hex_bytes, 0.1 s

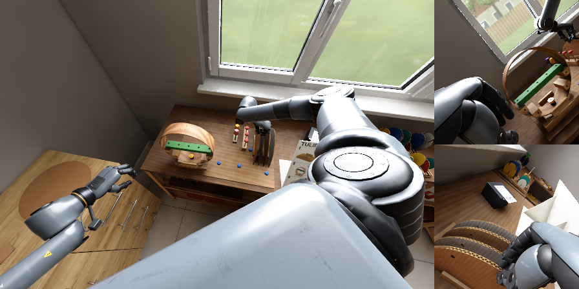R 254 663 537, 1 100 -1, 98 -1 -21, 1, tips 16 38 123, 24 55 125, 6 55 123, -13 40 60. L -342 546 209, 15 91 38, -32 41 -85, 16, tips 17 -31 122, 25 -64 124, 6 -64 124, -13 -40 66. Base. Head -25 56. Camera 816, 0 83 56, 100 0 0

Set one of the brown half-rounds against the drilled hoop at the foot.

7FF800767800800800FFF8008008008008008008008008007FF80D7E882E7DF8017FF82E7CCD3D8047CE7EF7FF8177F08008227F0800800800800800800800800
